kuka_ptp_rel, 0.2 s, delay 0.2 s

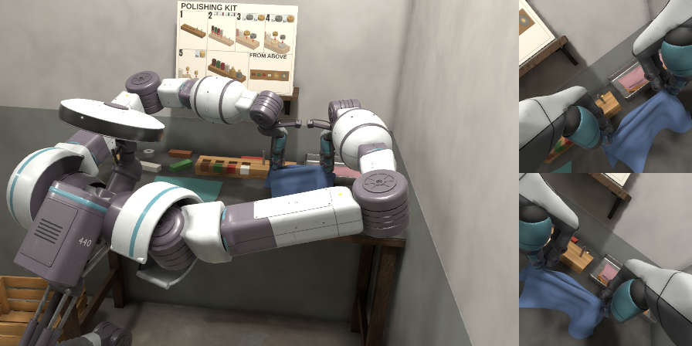R joints -17 117 72 102 100 -61 10, 799 -306 918, -2 -1 -100, 87 49 -2, 0, tips 20 50 153, 33 65 156, 6 59 153. L joints 151 11 -90 100 74 -102 105, 732 -152 917, -1 0 -100, -94 -34 1, 0, tips 20 -47 155, 32 -63 155, 5 -63 154. Torso joints 165. Base. Camera -586 -866 1582, 78 46 -43, 52 -85 3

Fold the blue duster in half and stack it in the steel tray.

R: PTP_REL {A1 -0.79, A2 1.34, A3 -0.01, A4 -1.49, A5 -0.08, A6 1.93, A7 -0.12}
L: PTP_REL {A1 0.03, A2 0.53, A3 -0.96, A4 -0.69, A5 -1.62, A6 0.85, A7 -1.21}
SET_torso({t1 -0.9})
